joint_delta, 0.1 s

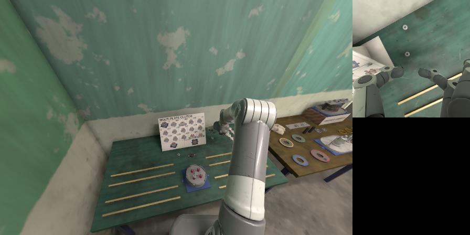R joints 17 44 3 89 -8 32 84, 745 -167 122, 33 -5 -94, -28 -96 -5, 32, tips 0 -29 158, 30 125 157, 0 27 160, -30 125 156. Torso joints 803. Base. Camera 26 159 864, 78 2 -63, 3 -100 0

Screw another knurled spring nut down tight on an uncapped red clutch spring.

R524561523404481506421500t500500500i500500500m500500500r500500500 B500500500
